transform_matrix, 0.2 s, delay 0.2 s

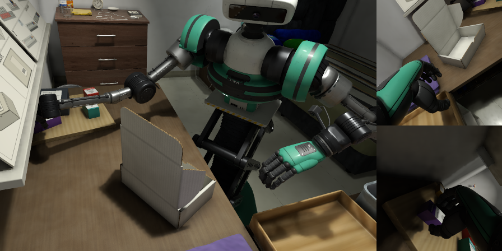R 573 -549 826, -28 -34 -90, 0 -94 35, 54, tips 15 12 124, 21 81 125, 4 81 125, -13 81 122, -27 83 110. L 395 261 920, 5 -17 -98, -74 65 -16, 57, tips 15 -11 124, 22 -84 126, 4 -83 126, -12 -83 121, -28 -85 109. Base. Camera 976 294 1402, -73 -40 -56, -54 83 11
right matrix: 0.961 0.004 -0.276 0.573 -0.093 -0.936 -0.338 -0.549 -0.259 0.351 -0.900 0.826; gripper: 0.054; thumb: 0.015 0.012 0.124; index: 0.021 0.081 0.125; middle: 0.004 0.081 0.125; ring: -0.013 0.081 0.122; little: -0.027 0.083 0.110
left matrix: -0.668 -0.743 0.055 0.395 -0.739 0.651 -0.174 0.261 0.093 -0.157 -0.983 0.920; gripper: 0.057; thumb: 0.015 -0.011 0.124; index: 0.022 -0.084 0.126; middle: 0.004 -0.083 0.126; ring: -0.012 -0.083 0.121; little: -0.028 -0.085 0.109
base: 0.000 0.000 0.000

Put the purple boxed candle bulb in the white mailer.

right matrix: 0.963 0.005 -0.271 0.573 -0.091 -0.936 -0.341 -0.556 -0.255 0.353 -0.900 0.804; index: 0.022 0.081 0.125; middle: 0.004 0.080 0.125; ring: -0.013 0.081 0.121; little: -0.028 0.083 0.109
left middle: 0.004 -0.083 0.125
